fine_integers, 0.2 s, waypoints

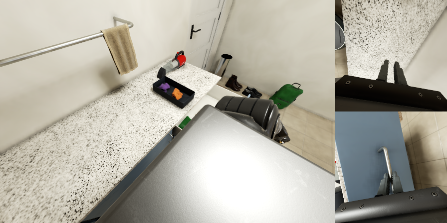R 2 -737 127, 70 -34 -63, -68 -1 -74, 10. L 457 295 517, 47 -17 -87, 88 11 46, 16. Base. Head -48 52. Camera 100 -55 907, 41 -46 -79, -74 -67 0
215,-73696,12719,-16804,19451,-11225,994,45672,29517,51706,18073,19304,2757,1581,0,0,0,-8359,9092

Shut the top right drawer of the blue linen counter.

3111,-73663,12609,-16785,19269,-10997,709,45733,29483,51702,18079,19309,2752,1581,-10,0,-6,-8331,9090
